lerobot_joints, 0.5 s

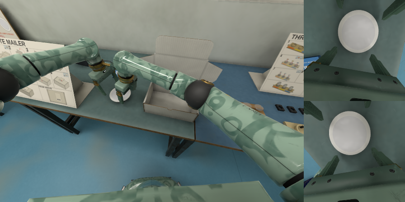R joints 81 -9 -70 59 94 -108 38, 558 103 41, 9 13 -99, 86 -52 1, 100. L joints 98 29 -98 62 130 -95 -62, 618 205 45, -8 -15 -98, -85 52 -1, 100. Torso joints 243. Base. Camera 182 -4 469, 60 -4 -80, -6 -100 0
{"right_j1.pos": 81.4, "right_j2.pos": -8.9, "right_j3.pos": -70.3, "right_j4.pos": 58.9, "right_j5.pos": 93.9, "right_j6.pos": -107.6, "right_j7.pos": 37.6, "right_grip.pos": 91, "left_j1.pos": 98.3, "left_j2.pos": 29.0, "left_j3.pos": -97.6, "left_j4.pos": 62.1, "left_j5.pos": 130.4, "left_j6.pos": -95.1, "left_j7.pos": -61.6, "left_grip.pos": 91, "t1.pos": 243.1, "forward.pos": 0.0, "left.pos": 0.0, "turn_left.pos": 0.0}

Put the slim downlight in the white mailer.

{"right_j1.pos": 79.2, "right_j2.pos": -9.7, "right_j3.pos": -71.1, "right_j4.pos": 56.3, "right_j5.pos": 90.3, "right_j6.pos": -103.7, "right_j7.pos": 34.4, "right_grip.pos": 91, "left_j1.pos": 96.2, "left_j2.pos": 28.3, "left_j3.pos": -98.6, "left_j4.pos": 61.3, "left_j5.pos": 128.3, "left_j6.pos": -91.6, "left_j7.pos": -63.4, "left_grip.pos": 91, "t1.pos": 242.9, "forward.pos": 0.0, "left.pos": -0.1, "turn_left.pos": 0.0}
